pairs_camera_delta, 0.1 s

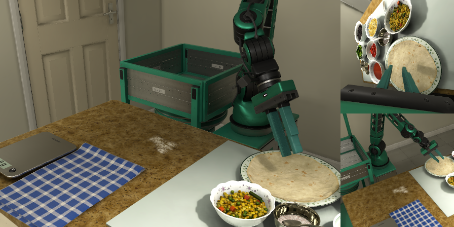R 306 93 973, 26 95 -19, -34 27 90, 34. Camera 1480, 0 -91 -41

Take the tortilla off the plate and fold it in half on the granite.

position x=+1 y=+6 z=+2
